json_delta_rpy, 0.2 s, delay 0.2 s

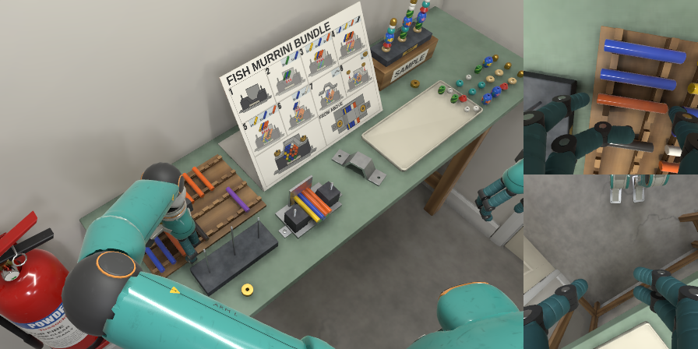R 362 -158 166, 0 0 -100, 0 100 0, 50, tips 0 -34 146, 12 33 147, -12 33 147. L 419 481 38, -2 -1 -100, 77 63 -2, 65, tips 0 74 146, 12 -31 147, -12 15 123. Base. Camera -33 358 933, 57 -6 -82, -11 -99 0

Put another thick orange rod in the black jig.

{"right": {"grip": 0.40}, "left": {"position": {"x": -0.4, "y": 0.1, "z": -1.2}}}
